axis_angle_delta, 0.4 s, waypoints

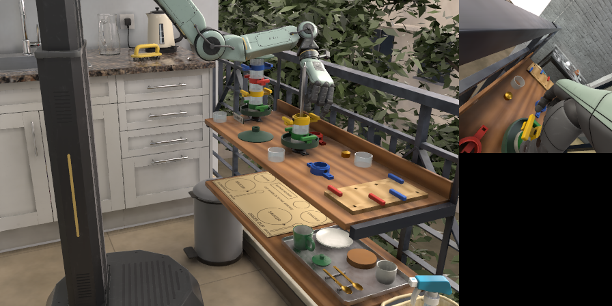R 667 -68 139, -17 -3 -99, 21 -98 0, 43, tips 20 13 149, 20 99 150, 8 52 90, -13 48 79. Base. Camera 78 -1511 570, 19 91 -36, 98 -20 1

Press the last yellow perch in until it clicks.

position: -0.1 0.0 0.9; rotation: -0.99 0.10 0.02 0.5; gripper: 4.3; thumb: 0.0 0.0 0.0; index: 0.0 0.0 0.0; middle: 0.0 0.0 0.0; ring: 0.0 0.0 0.0
base: 0.0 0.0 0.0
